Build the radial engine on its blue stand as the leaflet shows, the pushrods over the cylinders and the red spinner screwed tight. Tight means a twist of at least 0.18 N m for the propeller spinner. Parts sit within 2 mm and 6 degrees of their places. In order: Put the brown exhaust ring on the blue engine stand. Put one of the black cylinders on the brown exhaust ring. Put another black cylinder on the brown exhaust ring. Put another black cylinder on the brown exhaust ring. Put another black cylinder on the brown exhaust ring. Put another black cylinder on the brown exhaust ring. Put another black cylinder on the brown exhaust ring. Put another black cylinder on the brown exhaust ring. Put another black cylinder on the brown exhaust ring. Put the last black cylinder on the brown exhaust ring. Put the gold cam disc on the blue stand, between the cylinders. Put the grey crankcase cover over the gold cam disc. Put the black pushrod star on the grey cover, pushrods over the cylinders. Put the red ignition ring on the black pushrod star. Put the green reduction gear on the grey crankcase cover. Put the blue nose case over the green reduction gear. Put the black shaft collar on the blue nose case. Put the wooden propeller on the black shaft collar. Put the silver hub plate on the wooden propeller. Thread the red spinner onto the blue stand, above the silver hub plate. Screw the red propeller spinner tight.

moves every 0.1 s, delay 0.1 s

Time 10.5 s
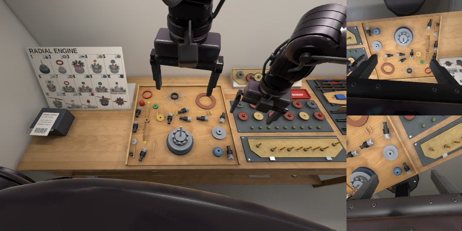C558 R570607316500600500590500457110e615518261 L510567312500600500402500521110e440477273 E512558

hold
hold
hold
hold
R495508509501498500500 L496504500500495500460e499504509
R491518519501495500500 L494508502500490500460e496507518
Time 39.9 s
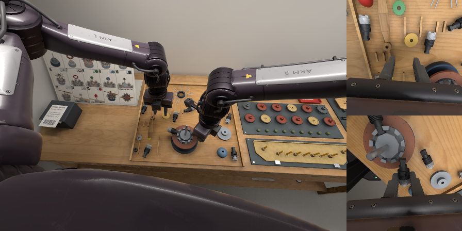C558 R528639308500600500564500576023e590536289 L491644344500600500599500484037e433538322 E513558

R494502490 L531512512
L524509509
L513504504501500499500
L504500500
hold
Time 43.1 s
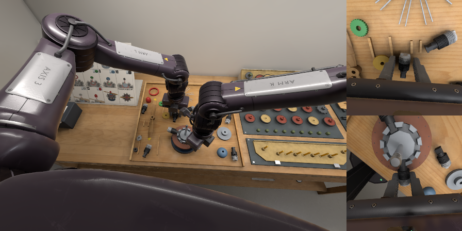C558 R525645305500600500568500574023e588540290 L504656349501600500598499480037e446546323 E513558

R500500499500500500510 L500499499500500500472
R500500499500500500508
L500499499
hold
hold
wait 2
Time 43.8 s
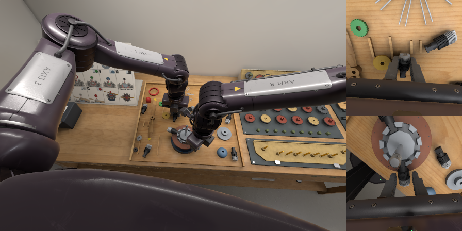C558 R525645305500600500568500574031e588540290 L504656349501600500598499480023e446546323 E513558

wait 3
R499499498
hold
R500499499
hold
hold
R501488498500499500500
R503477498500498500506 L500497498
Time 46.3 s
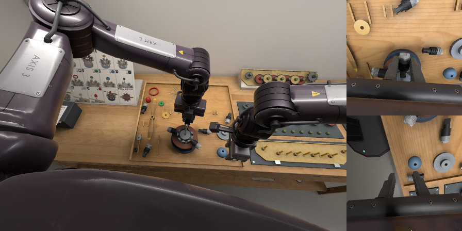C558 R551634294500600500518500598037e611528270 L517638330501600499597499477023e450536323 E513558

hold
hold
L499501500
L499502500
L499504499
L499505499
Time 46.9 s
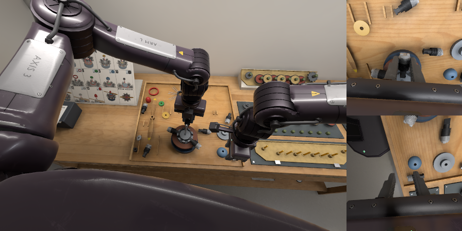C558 R551634294500600500518500598037e611528270 L517640331501600499597499477023e450537323 E513558

hold
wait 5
L498499499
hold
hold
L498502499
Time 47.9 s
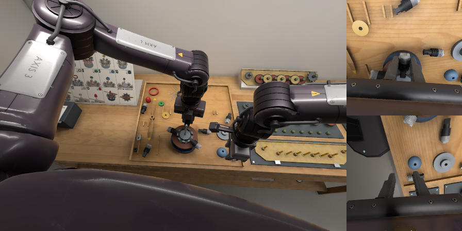C558 R551634294500600500518500598037e611528270 L517640331501600499597499478023e450538323 E513558

L498505499
L498507500
L498506500
hold
hold
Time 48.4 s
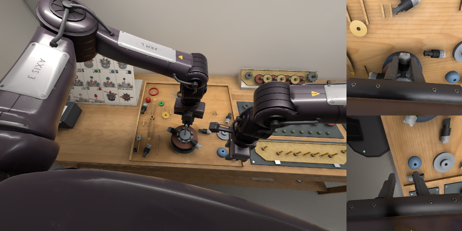C558 R551634294500600500518500598037e611528270 L517643331501600499597499478023e450539323 E513558

L498500499
hold
L498500499500500500510
L498500500500500500508
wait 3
L499499499
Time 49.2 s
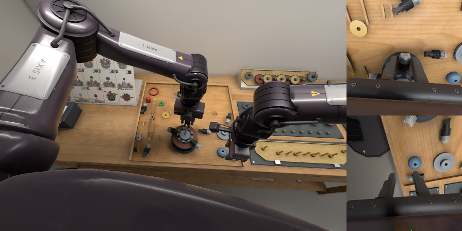C558 R551634294500600500518500598037e611528270 L516643331501600499598499478031e451539323 E513558

hold
hold
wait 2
L498488499500500500506
L495477498
L488474495500501500500
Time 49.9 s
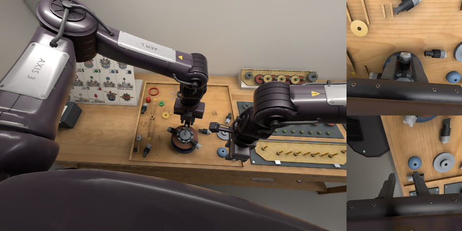C558 R551634293500600500518500598037e611528270 L516640331501600499597499478031e449537323 E513558

R498500500 L478479492500502500500
R495505511 L466487489500502500500
R491511523 L457495486500503500500e462492494
R486516534 L453500485500504500500
R484518541 L452501485500504500500
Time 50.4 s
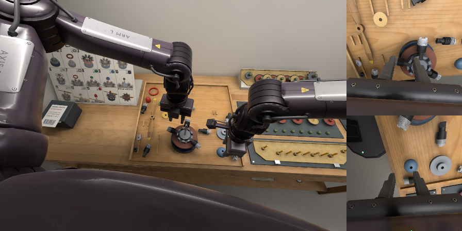C558 R549637301500600499518501598037e606531277 L499632325501600500596499473037e430531320 E513558

R484520543 L452501485500503500500
R485519542 L453501484500503501500
R487516536 L454501484500503501500
R491512527 L457501485500503500500e460501476
R495507514 L463501487500503500500
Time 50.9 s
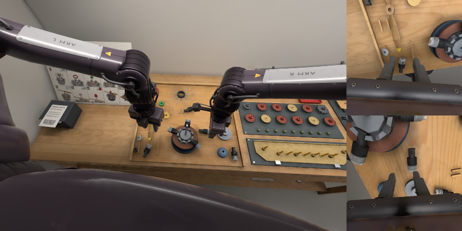C558 R541648323500600499518501598037e592538288 L474633317501600500595499467037e405532308 E513558

R499502503501500500500 L472500489501503501500
L485499493
hold
hold
hold
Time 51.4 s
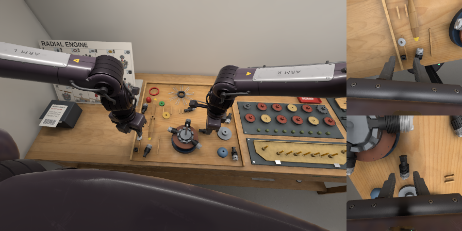C558 R541649326500600500518500598037e591539289 L464634314500600501593500464037e398533303 E513558

hold
hold
hold
hold
R501499499
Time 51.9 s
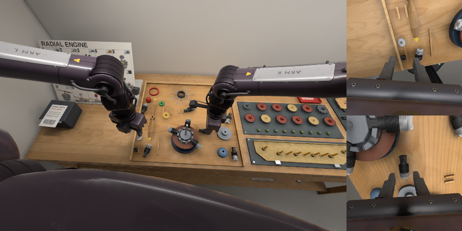C558 R541649326500600500518500598037e591539289 L464634314500600501593500464037e398533303 E513558

hold
hold
R501500500496500501495 L491504506
R502500500492500502500 L481508515e487511490
R502500501489500502500 L474511521e484515487
R502500502487500502500 L470513524e484513486
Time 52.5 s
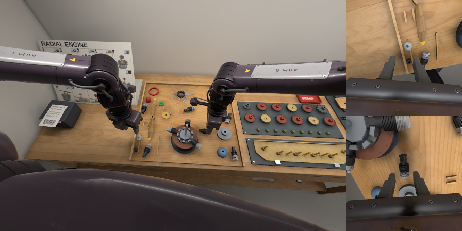C558 R541649326498599489518511598032e589540290 L456637320500600500593500464037e392537299 E513558

R502500502486500502500 L471512522500500500500e489511489
R503500501486501502500 L478509517e493511493
R503500501488501503500 L489504509e497509497
R503500500491500502500 L497500501e500503500
R502499499
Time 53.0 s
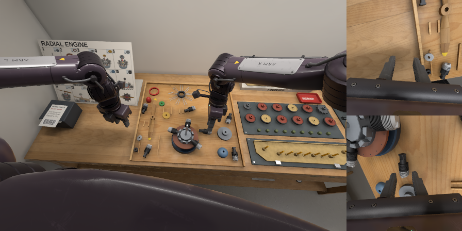C558 R542649327493594466518535592032e579544294 L447641328501600500593499464037e388542294 E513558

R501499499499500500500
hold
R500499498
hold
hold
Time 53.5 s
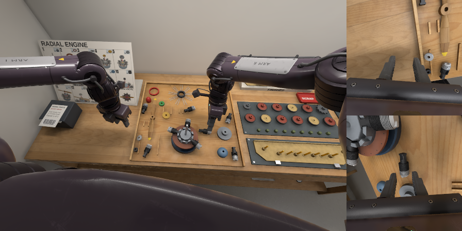C558 R542649328493593465518536592032e578544295 L447641328500600500593500464037e388542294 E513558

hold
L501499499
R502500498 L502499499
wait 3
R500502498
R500505496
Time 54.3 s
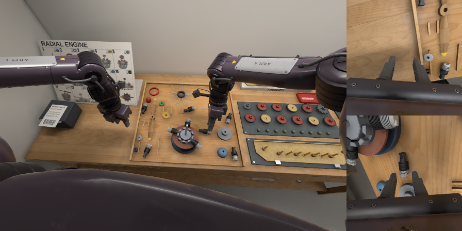C558 R543649327493593465518536592032e578544295 L447641328500600500593500464037e388542294 E513558

R500508495500501500500
R500510495
R500510495
R500509495
R500505496
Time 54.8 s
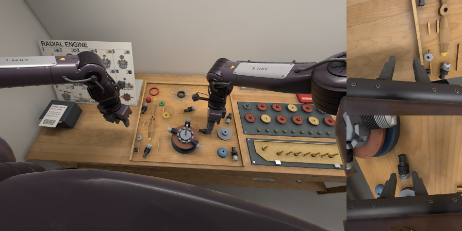C558 R542654326493593465519536591032e578548295 L447641328500600500593500464037e388542294 E513558

hold
hold
R501499499500500501477
hold
hold
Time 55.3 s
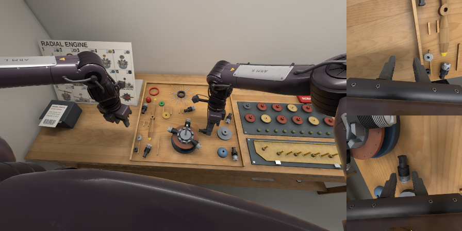C558 R542655325492593465519536591031e579548294 L447641328500600500593500464037e388542294 E513558

R500500498
hold
hold
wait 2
R501491498502500499500
R501482497503500499500
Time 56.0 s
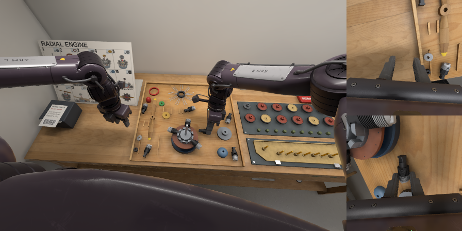C558 R542654325493594466519535592023e580547294 L447641328500600500593500464037e388542294 E513558

R503479496506500499500
R504482494510500498500
R504487493513500497500
R504492493515500497500
R504495493516500497500e518489489
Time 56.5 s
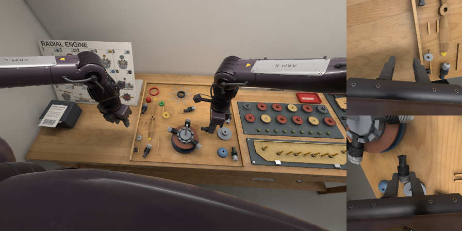C558 R543646323497599485520515597023e592539289 L447641328500600500593500464037e388542294 E513558

R504496493516500497500
R505498493516500497500
R505500492516500497500
R504503492516500497500
R504506493516499497500
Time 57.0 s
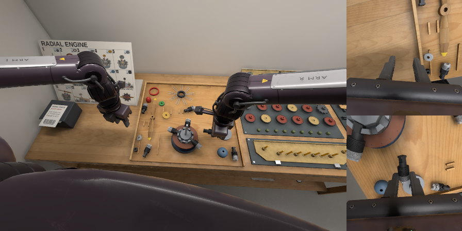C558 R545645320503599513520486597023e599535284 L447641328500600500593500464037e388542294 E513558

R505509493516499497500
R504511493516500497500e505516499
R504513493513500498500e507523499
R503513494511500498500e504521499
R502512496507500499500e502516500
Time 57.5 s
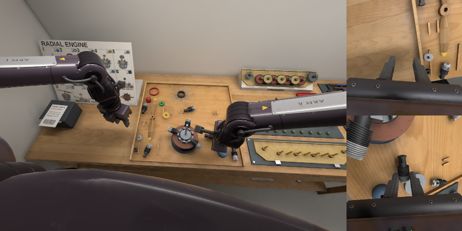C558 R547652316508590542517457589023e602544282 L447641328500600500593500464037e388542295 E513558

R501510498503500499500e502515499
R501506499e501509499
hold
R501500499
hold
hold
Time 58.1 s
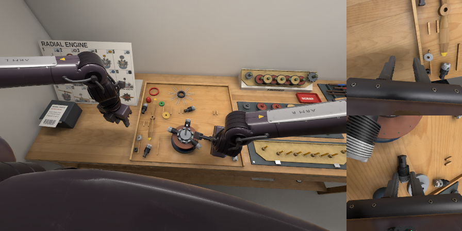C558 R547655316509589544517455588023e603548282 L447641328500600500593500464037e388542295 E513558

hold
R501500499501500500510
hold
R501500499500500500500
hold
hold
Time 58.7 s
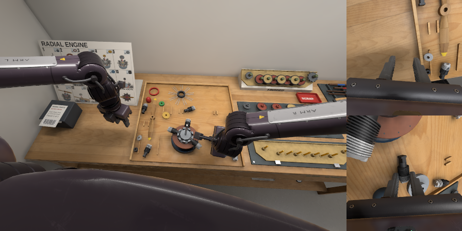C558 R547655316509589545517454587031e603548282 L447641328500600500593500464037e388542295 E513558

hold
R500498498
R500495496
R499492495
R499490495
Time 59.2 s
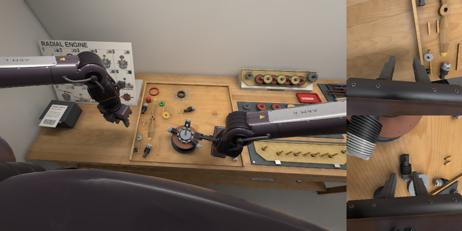C558 R547654315509589545517455587033e603547282 L447641328500600500593500464037e388542295 E513558

R500490495
R500492495
R500495496
R500497498
hold
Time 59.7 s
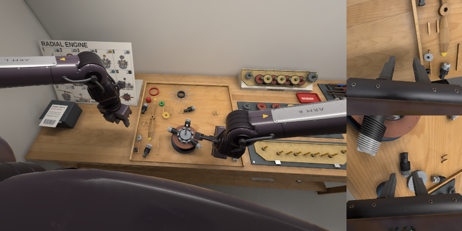C558 R547650313509589545517454587033e604545281 L447641328500600500593500464037e388542295 E513558

hold
hold
R501500499496500501504
R501499500492500502500
R501498502489500502500
R501498502487500502500
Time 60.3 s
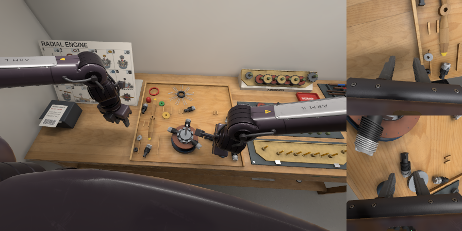C558 R547650314507593535518464592037e604544281 L447641328500600500593500464037e388542295 E513558

R501499502486500503500
R501498502486500503500
R501497502486500503500
R501497502487500503500
R501498501489500502500
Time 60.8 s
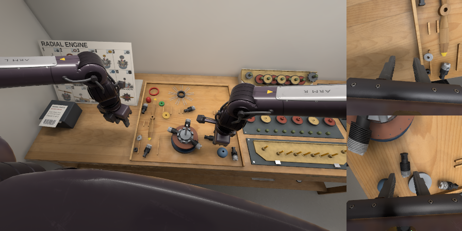C558 R547649315502600509519491598037e604542281 L447641328500600500593500464037e388542295 E513558

R500498500491500502500
R501499499495500501500
R501499499
hold
hold
R500500501496500501495
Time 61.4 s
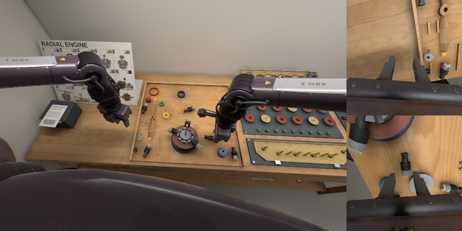C558 R547649316500600500519500598037e602542282 L447641328500600500593500464037e388542294 E513558

R500500502491500502500
R500501503488500502500
R500501504487500502500
R499499503488501503500
R500499502491501502500
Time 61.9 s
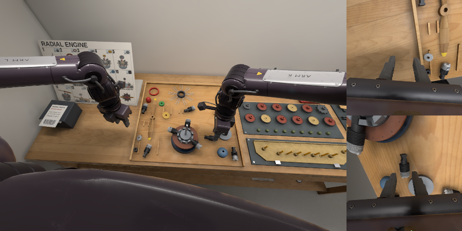C558 R547649318496598481519519596032e597544286 L447641328500600500593500464037e388542294 E513558

R501499501495500501500
hold
hold
hold
R500504497
R500508496
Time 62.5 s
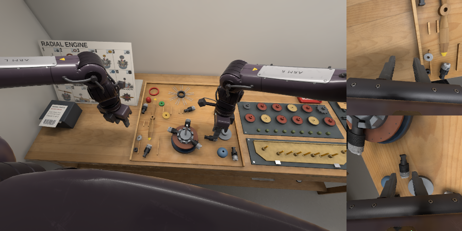C558 R547649319495597475520526595032e594545288 L447641328500600500593500464037e388542294 E513558

R500511496500499500500
R500512496
R500512495
R501511495
R501506497
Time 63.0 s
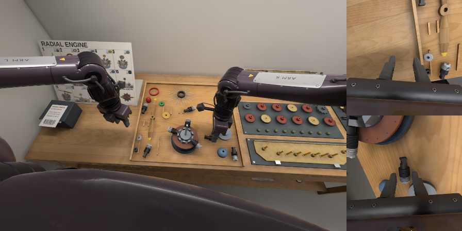C558 R547655317495596474519526595032e593548288 L447641328500600500593500464037e388542294 E513558

hold
hold
R500500499501500500477
hold
hold
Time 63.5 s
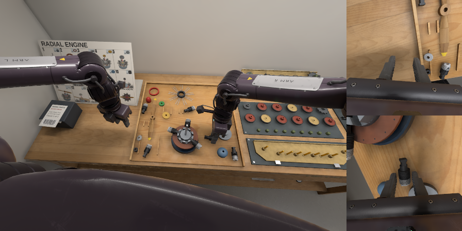C558 R547657316495597475519525595032e593549288 L447641328500600500593500464037e388542294 E513558

hold
hold
R501499499
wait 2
R500489498500501500500
R498479497500503499500
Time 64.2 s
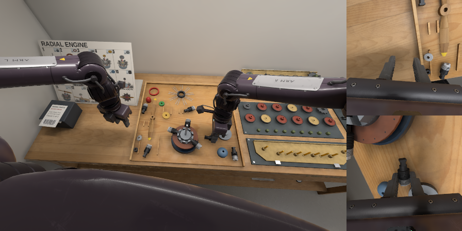C558 R547656316495597475519526595023e594548288 L447641328500600500593500464037e388542294 E513558

R495474495501506497500
R492475493502510495500
R489477493503513494500e496487501
R488480492503514493500e493484503
R487480491503515493500e492482503
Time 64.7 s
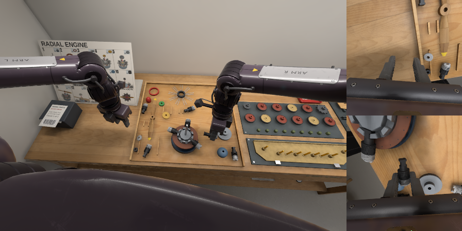C558 R542643314499598479537520591023e594540288 L447641328500600500593500464037e388542294 E513558

R487480491504516494500e490486503
R487481491504516494500e489485503
R488481491504516494500e486481503
R487481491504515494500e484479503
R487481491505515495500e486479501
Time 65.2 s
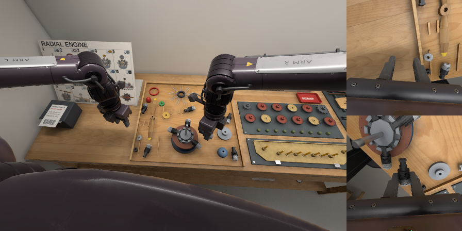C558 R535633310505599485562508578023e590532288 L447641328500600500593500464037e388542294 E513558

R487481491505516495500e483480501
R488481491505516495500e482479500
R488480492505516495500e481478499
R487482491505516495500e480480499
R486488491506516496500e480487501
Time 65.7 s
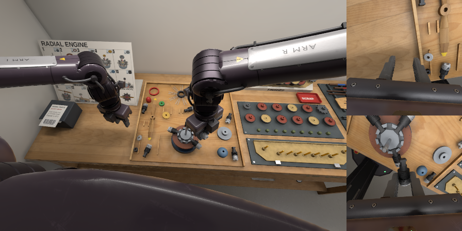C558 R527622306513599493584493553023e579518288 L447641328500600500593500464037e388542295 E513558

R487497491506515496500e478492502
R488512491506515496500e474499506
R488525492507516496500e472510510
R488532493507515497500
R490534493506512498500
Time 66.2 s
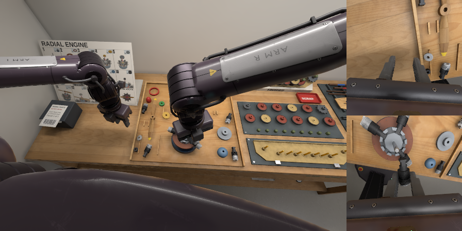C558 R520627302520598500595480524023e565520292 L447641328500600500593500464037e389542295 E513558

R493529494504509498500
R496520496503505499500
R499510497501502500500
hold
hold
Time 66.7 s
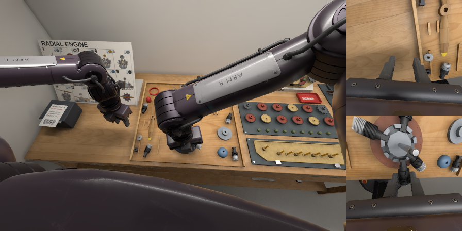C558 R517639300523597503597477512023e560527295 L447641328500600500593500464037e389542295 E513558

hold
hold
R500500499
R501501500500500501500
R501502500
R501503499
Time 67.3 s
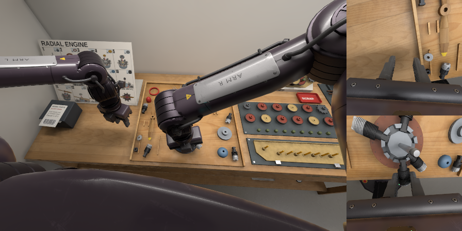C558 R517640300522598502597478512023e561528295 L447641328500600500593500464037e389542295 E513558

R501503498
R501503498
hold
hold
hold
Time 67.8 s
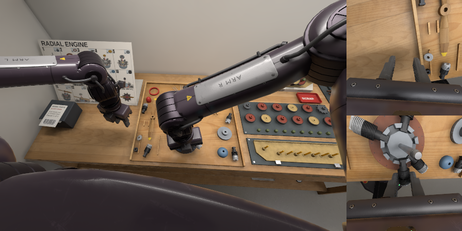C558 R517641300522598502597478512023e560529295 L447641328500600500593500464037e389542295 E513558

R501502499
R501505499
R501506499
R501506499
hold
hold
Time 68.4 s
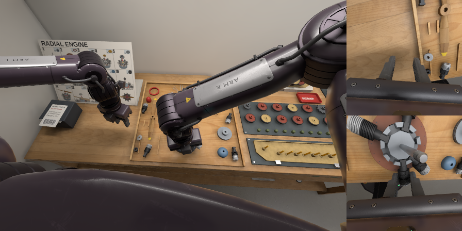C558 R517644300522598502597478512023e560530296 L447641328500600500593500464037e389542295 E513558

hold
hold
R501500499500500500510
R501500499500500500508
hold
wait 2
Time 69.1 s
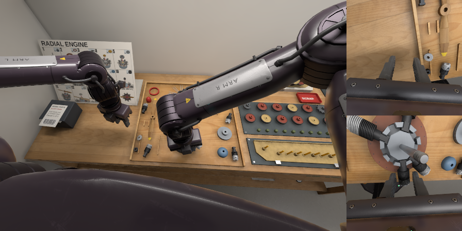C558 R517644300522598503597478512033e559530296 L447641328500600500593500464037e389542295 E513558

hold
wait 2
R501487499 L511502491
R503475501501501501500 L522505482
R510473506501503501500 L531507474
R518477511501506502500 L537508470
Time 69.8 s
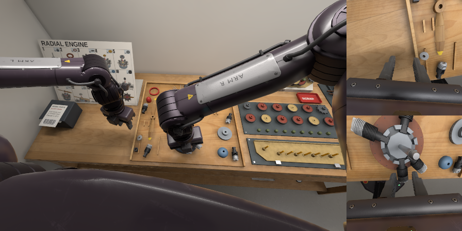C558 R518637301521598503597479511031e564525294 L454643323500600500594500465037e393542299 E513558

R527488519501509504500 L539509469
R535500526501511504500e534497492 L538510469e533503529
R538507530501512505500 L532508473
R539509530502512505500 L524506479
R539511529502513505500 L513503487
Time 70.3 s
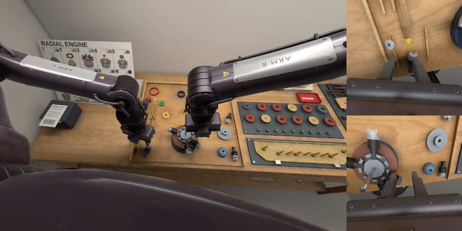C558 R532634313515599501599485494031e579523290 L471647309500600500593500464037e406544311 E513558

R539513529501513505500 L504500495
R538515529501513504500
R538516529501513504500
R538516529501512505500
R536514528501511505500e514524497
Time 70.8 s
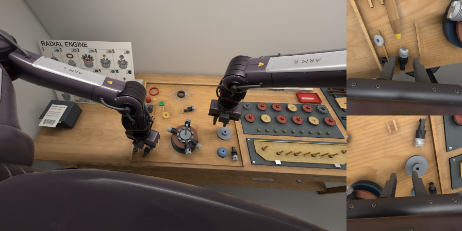C558 R554642330506600500595494469031e593530286 L474648306500600500593500464037e409545313 E513558

R530512523500510504500e513527497
R524510517500508502500e507523499
R513505509500504501500e501512501
Re499503501
hold
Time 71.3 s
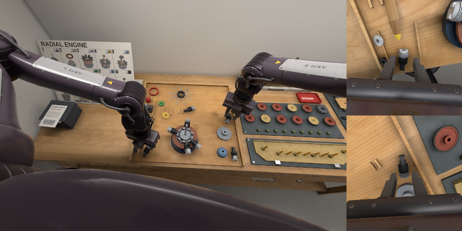C558 R568649341500600500589500454031e599541284 L474649306500600500593500464037e409545313 E513558

hold
hold
hold
L500500500
hold
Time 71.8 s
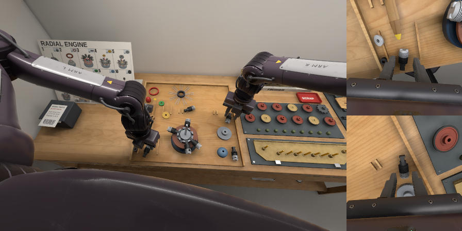C558 R568648341500600500589500454031e599541284 L474648306500600500593500464037e409545313 E513558

R499499499
hold
hold
hold
L499504499
L499508498
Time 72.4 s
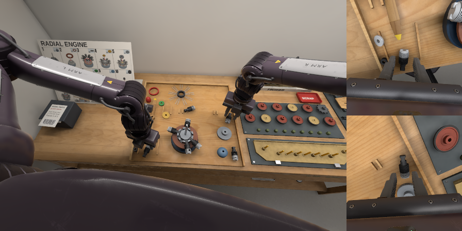C558 R568648341500600500589500454031e599541284 L474648306500600500593500464037e409545313 E513558

L499511498
L500513499
L500514499
L500512499
L500507498
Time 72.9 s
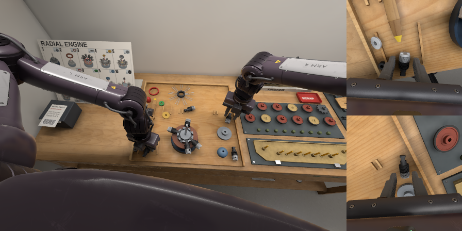C558 R568648341500600500589500454031e599541284 L474656306500600500593500464037e410549314 E513558

hold
hold
L500499499500500500472
hold
hold
hold
